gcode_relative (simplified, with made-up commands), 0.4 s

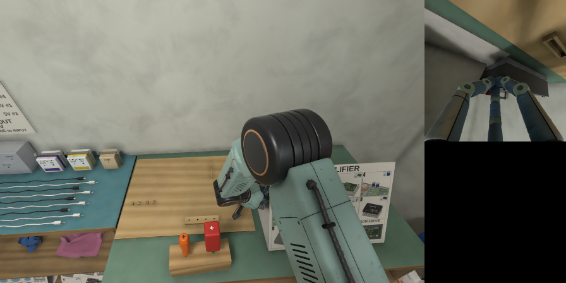R 518 1 67, 37 -63 -69, 93 27 25, 0, tips 0 -8 147, 6 3 148, -7 4 147. Base. Camera 55 209 762, 75 -1 -66, -2 -100 0

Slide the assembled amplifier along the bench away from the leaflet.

G91 G1 X9.3 Y-5.6 Z-6.9
